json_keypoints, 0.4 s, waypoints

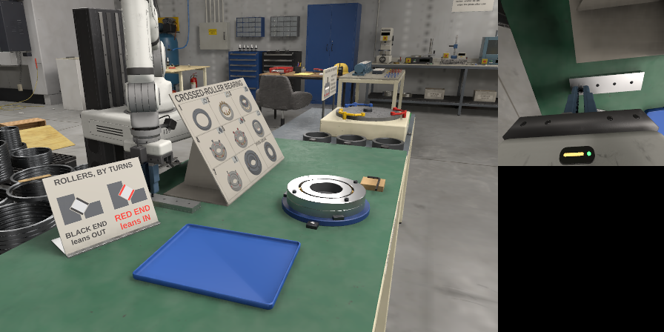R 305 -234 40, 0 0 -100, 98 18 0, 9. Base. Camera 1012 -834 389, -54 78 -31, 83 56 -1
{"arm": {"points": [305.4, -234.0, 159.6, 291.2, -236.3, 39.6, 319.7, -231.2, 39.6]}, "base": [0.0, 0.0, 0.000]}

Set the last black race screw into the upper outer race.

{"arm": {"points": [306.2, -234.2, 169.9, 296.4, -235.7, 49.9, 316.1, -232.2, 49.9]}}
